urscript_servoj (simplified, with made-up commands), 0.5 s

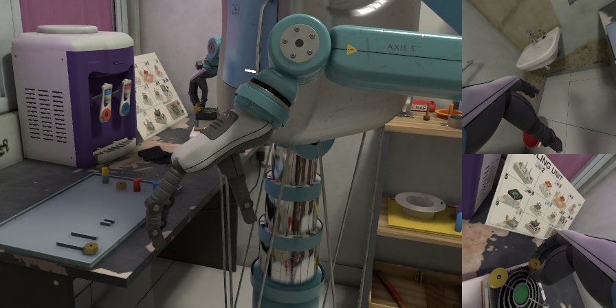R joints -26 7 88 94 34 -62 -5, -48 -680 842, 0 1 -100, 20 -98 -1, 17, tips 12 30 124, 24 63 125, 7 62 125. L joints -21 56 3 134 29 -64 38, 350 340 921, 0 0 -100, -100 0 0, 96, tips 15 12 123, 21 -106 124, 4 -106 125. Torso joints 380. Base. Camera 533 788 1163, -41 -86 -31, -90 43 2
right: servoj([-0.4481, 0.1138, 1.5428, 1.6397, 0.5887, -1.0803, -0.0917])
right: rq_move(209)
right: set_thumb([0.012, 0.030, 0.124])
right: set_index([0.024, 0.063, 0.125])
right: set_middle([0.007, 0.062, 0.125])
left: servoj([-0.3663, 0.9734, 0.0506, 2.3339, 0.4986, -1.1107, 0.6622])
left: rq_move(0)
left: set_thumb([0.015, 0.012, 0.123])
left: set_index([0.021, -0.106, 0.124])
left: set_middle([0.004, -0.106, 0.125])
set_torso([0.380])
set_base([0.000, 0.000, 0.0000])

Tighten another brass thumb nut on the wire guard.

right: servoj([0.0003, 0.1873, 1.5983, 1.6579, -0.3875, -1.3987, 0.7936])
right: rq_move(248)
right: set_thumb([0.018, 0.043, 0.121])
right: set_index([0.023, 0.057, 0.123])
right: set_middle([0.006, 0.058, 0.123])
left: servoj([-0.3643, 0.9736, 0.0497, 2.3351, 0.4987, -1.1128, 0.6630])
